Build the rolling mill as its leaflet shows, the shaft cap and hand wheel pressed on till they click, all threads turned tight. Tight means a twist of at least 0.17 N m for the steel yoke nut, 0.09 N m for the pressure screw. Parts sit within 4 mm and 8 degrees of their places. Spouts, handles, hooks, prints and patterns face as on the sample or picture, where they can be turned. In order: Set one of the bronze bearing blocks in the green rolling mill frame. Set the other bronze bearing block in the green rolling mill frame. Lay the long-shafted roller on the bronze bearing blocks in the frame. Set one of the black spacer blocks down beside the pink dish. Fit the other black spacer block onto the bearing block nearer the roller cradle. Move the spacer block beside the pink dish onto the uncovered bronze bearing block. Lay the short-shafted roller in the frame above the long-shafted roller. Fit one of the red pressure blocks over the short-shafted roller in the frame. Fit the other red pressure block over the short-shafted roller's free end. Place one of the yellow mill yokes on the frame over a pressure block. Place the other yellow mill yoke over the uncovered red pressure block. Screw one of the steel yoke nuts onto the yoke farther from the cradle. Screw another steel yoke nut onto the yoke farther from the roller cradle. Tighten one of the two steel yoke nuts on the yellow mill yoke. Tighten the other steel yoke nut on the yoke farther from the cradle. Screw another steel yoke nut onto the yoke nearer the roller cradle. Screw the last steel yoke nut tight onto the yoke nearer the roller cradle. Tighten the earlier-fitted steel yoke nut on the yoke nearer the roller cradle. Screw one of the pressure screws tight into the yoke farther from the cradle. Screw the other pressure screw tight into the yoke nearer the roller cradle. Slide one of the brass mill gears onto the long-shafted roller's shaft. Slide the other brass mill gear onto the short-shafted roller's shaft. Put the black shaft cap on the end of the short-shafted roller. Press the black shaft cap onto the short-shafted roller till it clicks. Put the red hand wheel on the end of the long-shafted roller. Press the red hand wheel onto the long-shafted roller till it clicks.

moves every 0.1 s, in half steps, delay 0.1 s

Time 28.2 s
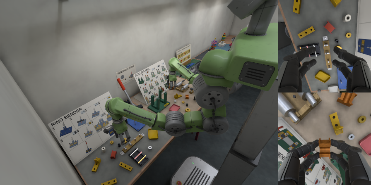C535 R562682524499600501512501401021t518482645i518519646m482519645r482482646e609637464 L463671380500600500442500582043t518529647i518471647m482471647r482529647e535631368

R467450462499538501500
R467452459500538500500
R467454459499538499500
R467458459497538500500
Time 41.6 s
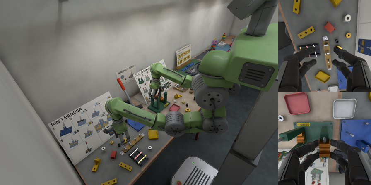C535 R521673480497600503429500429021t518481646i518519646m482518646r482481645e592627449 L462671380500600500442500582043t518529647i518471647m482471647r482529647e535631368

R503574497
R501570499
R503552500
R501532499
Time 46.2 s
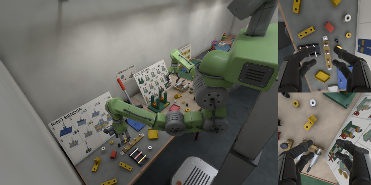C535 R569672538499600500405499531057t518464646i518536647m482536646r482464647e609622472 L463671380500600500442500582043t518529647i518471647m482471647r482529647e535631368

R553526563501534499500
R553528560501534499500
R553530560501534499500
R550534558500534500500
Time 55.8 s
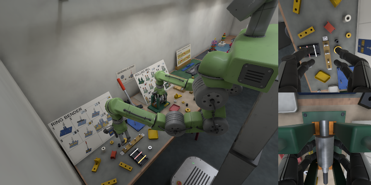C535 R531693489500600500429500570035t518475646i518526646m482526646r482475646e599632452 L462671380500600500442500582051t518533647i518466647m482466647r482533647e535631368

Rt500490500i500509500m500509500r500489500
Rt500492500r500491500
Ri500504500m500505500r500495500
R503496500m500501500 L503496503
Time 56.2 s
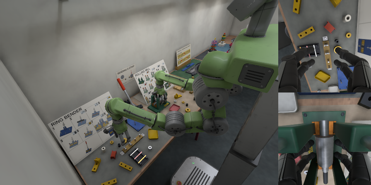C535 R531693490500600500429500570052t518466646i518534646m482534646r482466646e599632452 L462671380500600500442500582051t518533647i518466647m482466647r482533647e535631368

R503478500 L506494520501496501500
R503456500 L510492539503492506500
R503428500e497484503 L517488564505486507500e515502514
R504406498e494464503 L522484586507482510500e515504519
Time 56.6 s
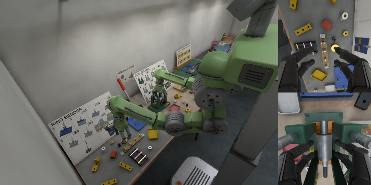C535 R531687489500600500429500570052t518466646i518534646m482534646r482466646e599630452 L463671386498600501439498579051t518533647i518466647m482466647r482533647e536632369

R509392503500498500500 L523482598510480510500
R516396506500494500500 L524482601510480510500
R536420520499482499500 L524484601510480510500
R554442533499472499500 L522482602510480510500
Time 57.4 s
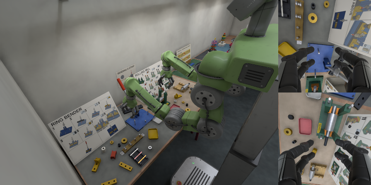C535 R546659499499600500412499547052t518466646i518534646m482534646r482466646e604620454 L472664429482598512420478557051t518533647i518466647m482466647r482533647e539636380

R572508543500464497500 L522482600513480507500
R570514543500464497500 L521482598514480508500
R570518543501464499500 L521484598516480506500
R570522543501464499500 L521484595514480505500
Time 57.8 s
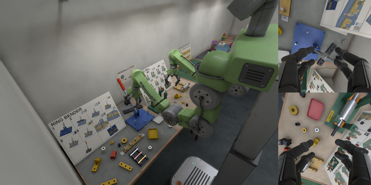C535 R561662509499600500403499522052t518466646i518534646m482534646r482466646e611623455 L476660451474595517415469542051t518533647i518466647m482466647r482533647e538637389

R571530541501466499500 L520484587514480505500
R567538540500466500500 L519488580514482505500
R559550536500468500500e523518502 L515500572514482505500
R551558531501472499500 L510512566516482504500
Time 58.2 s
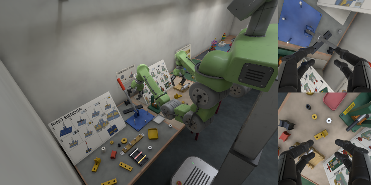C535 R575669518499600500400499497052t518466646i518534646m482534646r482466646e616630457 L480658470468592522411463526051t518533647i518466647m482466647r482533647e538636399

R535556519503482497500 L497526562520482505500
R517546508501492499500 L487534559521482506500
R504524501 L476536549523478505500
L470536541524472501500
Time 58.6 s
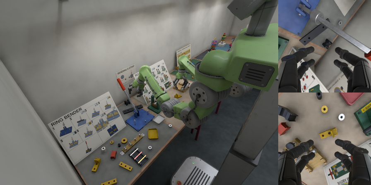C535 R582680522500600500401500486052t518466646i518534646m482534646r482466646e619635457 L478663484461588529410458508051t518533647i518466647m482466647r482533647e539639405

L467534532524470498500
L467530527525470496500
L467530521525470496500
L467532521525470493500
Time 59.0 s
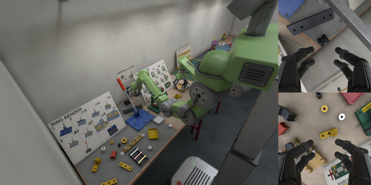C535 R582680522500600500401500486052t518466646i518534646m482534646r482466646e619636457 L472670492456583535410461481051t518533647i518466647m482466647r482533647e537640407

L465532523525472493500
L465530523525472493500
L467532521527472492500
L465530520527472492500
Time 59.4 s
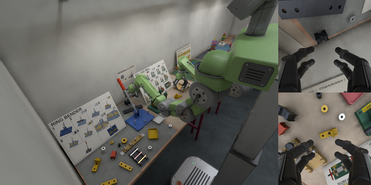C535 R582680522500600500401500486052t518466646i518534646m482534646r482466646e619636457 L465677499453579539415471457051t518533647i518466647m482466647r482533647e535641409

L467530518524474492500
L471528517522478494500
L478526512518484495500
L486522506513488495500
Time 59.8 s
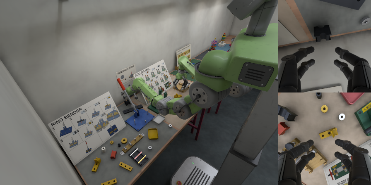C535 R582680522500600500401500486052t518466646i518534646m482534646r482466646e619636457 L458683504450575544423484438051t518533647i518466647m482466647r482533647e532640411

L493510499
L498504496
hold
hold
hold
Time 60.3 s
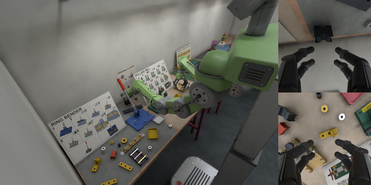C535 R582680522500600500401500486052t518466646i518534646m482534646r482466646e619636457 L457686504449574545425488435051t518533647i518466647m482466647r482533647e531639412

hold
R500500497 L498498496
hold
R500498497
R500498497
hold
L501500499
L501510499
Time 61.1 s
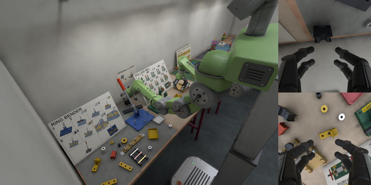C535 R581680522500600500401500486052t518466646i518534646m482534646r482466646e619636457 L457686504449574545425488435051t518533647i518466647m482466647r482533647e531640412

L501524501
L503534500
L501536499
L501534499
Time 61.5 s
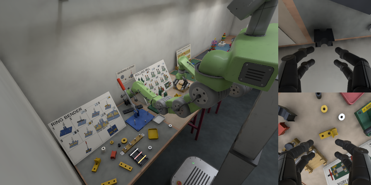C535 R581680522500600500401500486052t518466646i518534646m482534646r482466646e619636457 L457690505449574545425488435051t518533647i518466647m482466647r482533647e531639412

L501526496
L503512497
hold
L501498499
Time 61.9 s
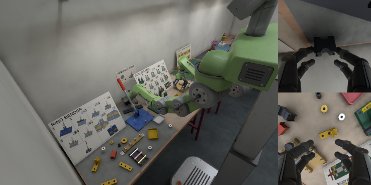C535 R581680522500600500401500486052t518466646i518534646m482534646r482466646e619636457 L457696505449574545425488435051t518533647i518466647m482466647r482533647e531640412

hold
L500498497t500497500i500503500m500503500r500497500
Lt500491500i500509500m500509500r500491500
Lt500488500i500512500m500512500r500488500
Lt500488500i500513500m500513500r500487500
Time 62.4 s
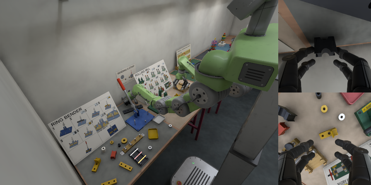C535 R581680522500600500401500486052t518466646i518534646m482534646r482466646e619636457 L457696505449574545425488435045t518530647i518469647m482469647r482530647e531640412

Lt500497498i500505498m500505498r500496498
Lt500485493i500524490m500520491r500480491
Lt500472486i500541477m500534480r500466480
Lt500466482i500547471m500538476r500462476
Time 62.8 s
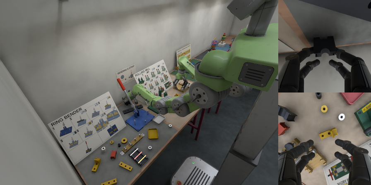C535 R581680522500600500401500486052t518466646i518534646m482534646r482466646e619636457 L457696505449574545425488435034t519525646i518475647m482483644r482517644e531640412

L503494497t500467483i500548470m500524484r500476484
L503480497t500464482i500551467m500527483r500473483
L507462493t500466483
L523440481i500553466
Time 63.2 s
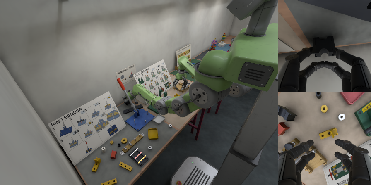C535 R581680522500600500401500486052t518466646i518534646m482534646r482466646e619636457 L457695505450574545425488435032t519522645i518474647m482495639r482505639e531640412

L544430464
L558424455
L566426452
L570428451
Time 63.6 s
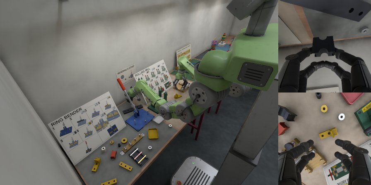C535 R581680522500600500401500486052t518466646i518534646m482534646r482466646e619636457 L465682499450574545425488435032t519521645i518473647m482495639r482505640e537646405

L573432451e537524466
L575438449t499468485i500553465e536520468
L577442452e534514469
L580442452e533510470
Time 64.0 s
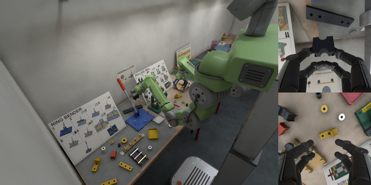C535 R581680522500600500401500486052t518466646i518534646m482534646r482466646e619636457 L480668488449574545425488435032t519521645i518473647m482495640r482505640e546651397

L583446452
L586450452
L590456453
L593466456
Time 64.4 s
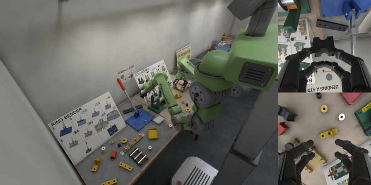C535 R581680522500600500401500486052t518466646i518534646m482534646r482466646e619636457 L498657478449573545425488435032t519521645i518473647m482495640r482505640e553653390

L595474457
L598488460
L601506462
L597532470
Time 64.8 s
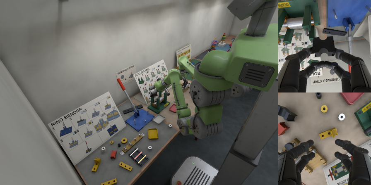C535 R581680522500600500401500486052t518466646i518534646m482534646r482466646e619636457 L518652469449573545425488435032t519521645i518473647m482495640r482505640e560654382

L587554477
L570576486
L553588492
L538598494
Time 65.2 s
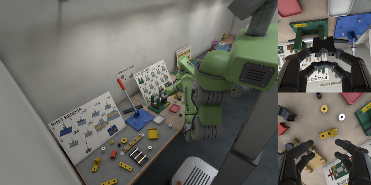C535 R582680522500600500401500486052t518466646i518534646m482534646r482466646e619636457 L536663465449573545425488435032t519521645i518473647m482495640r482505640e564658372

L528600496
L517594497
L508584497
L506568497500502500500
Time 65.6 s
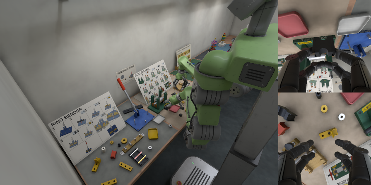C535 R581680522500600500401500486052t518466646i518534646m482534646r482466646e619636457 L542684465449574545425488435032t519521645i518473647m482495640r482505640e564661364

L503552497t500469486i501553464
L503530497
hold
hold
